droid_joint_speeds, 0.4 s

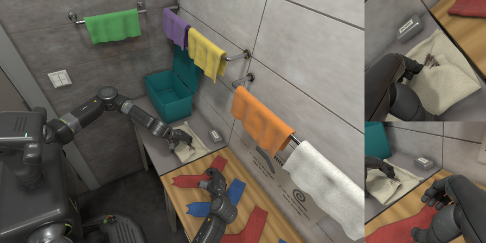R joints 69 41 -51 80 -77 59 -172, 589 -123 929, -24 64 -73, 89 45 11, 47, tips 15 16 124, 21 78 125, 4 78 125, -13 78 121, -28 80 109. L joints 97 33 -97 95 54 -69 72, 593 111 857, 0 0 -100, -100 -1 0, 91, tips 15 5 125, 21 -99 126, 4 -102 125, -12 -99 121, -28 -97 106. Torso joints 216. Base. Camera 310 -476 1755, 30 61 -73, 90 -44 0

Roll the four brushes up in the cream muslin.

[0.00, 0.00, 0.00, 0.00, 0.00, 0.00, 0.00, 0.51, 0.000, 0.000, 0.000, 0.000, 0.000, 0.000, 0.000, 0.000, 0.000, 0.000, 0.000, 0.000, 0.000, 0.000, 0.000, 0.00, 0.02, -0.01, 0.08, -0.06, -0.03, 0.06, 0.08, 0.000, -0.009, 0.001, 0.000, 0.002, 0.000, 0.000, 0.006, 0.000, 0.000, 0.004, 0.000, 0.002, 0.004, 0.001, 0.000, 0.000, 0.000, 0.000]
